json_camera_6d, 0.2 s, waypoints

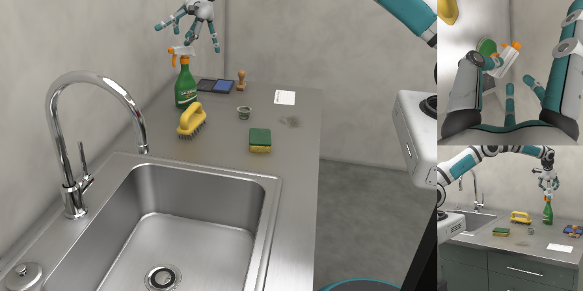R -112 -361 1242, -49 70 53, -28 -70 66, 51, tips 0 -33 145, 110 -36 132, 20 28 146, -20 27 146, -112 -36 130. Camera 607, 1 -85 -53
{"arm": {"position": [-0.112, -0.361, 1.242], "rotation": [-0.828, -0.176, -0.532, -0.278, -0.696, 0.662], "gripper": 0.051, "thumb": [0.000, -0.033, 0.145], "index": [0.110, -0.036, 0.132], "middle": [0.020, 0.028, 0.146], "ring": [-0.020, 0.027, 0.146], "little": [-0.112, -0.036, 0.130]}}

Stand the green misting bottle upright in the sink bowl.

{"arm": {"position": [-0.115, -0.352, 1.247], "rotation": [-0.760, -0.205, -0.617, -0.373, -0.640, 0.672], "gripper": 0.049, "thumb": [0.000, -0.033, 0.146], "index": [0.112, -0.036, 0.129], "middle": [0.020, 0.028, 0.146], "ring": [-0.019, 0.026, 0.145], "little": [-0.112, -0.036, 0.130]}}
